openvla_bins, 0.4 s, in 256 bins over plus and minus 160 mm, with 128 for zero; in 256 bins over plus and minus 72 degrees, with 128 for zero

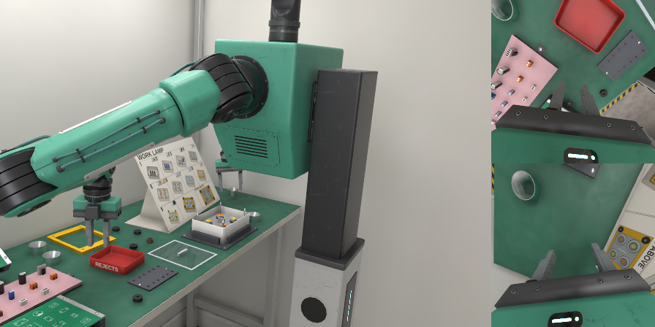R -60 100 1824, 6 98 21, -100 7 -5, 68. L -386 205 1160, -6 97 24, 100 6 1, 29. Base. Camera 635, 6 -97 -24

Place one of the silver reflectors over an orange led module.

132 120 216 131 168 147 157 128 128 128 128 128 128 68 128 128 128
